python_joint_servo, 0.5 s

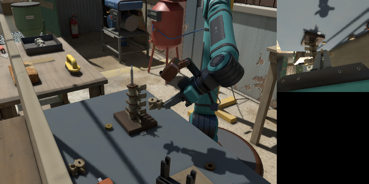R joints -55 -19 125 -48 84 106, 409 205 158, 55 -50 -67, 67 74 -1, 6. Camera 794 828 579, -36 -81 -46, -91 40 0
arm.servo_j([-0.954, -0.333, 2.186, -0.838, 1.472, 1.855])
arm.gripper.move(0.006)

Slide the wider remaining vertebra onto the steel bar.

arm.servo_j([-0.790, -0.555, 2.136, -0.784, 1.218, 1.245])
arm.gripper.move(0.000)
